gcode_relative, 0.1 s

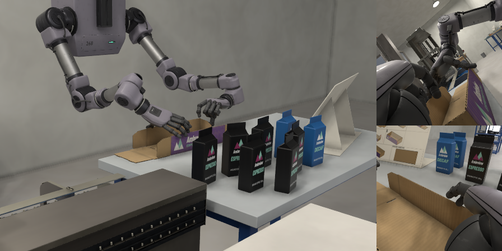R 583 -75 866, -11 54 -83, 94 32 8, 96, tips 15 -38 106, 29 132 105, 5 132 106, -19 133 102, -45 123 84. L 586 126 872, 5 -64 -77, -6 76 -64, 34, tips 16 -13 111, 24 -80 112, 5 -43 74, -11 -40 67, -27 -38 60. Base. Camera 1880 -1417 1354, -65 72 -24, 74 67 3

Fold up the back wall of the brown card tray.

T2 G91 G1 X-9.0 Y-10.7 Z-0.8 A0.0 B0.0 C0.0 S32.6
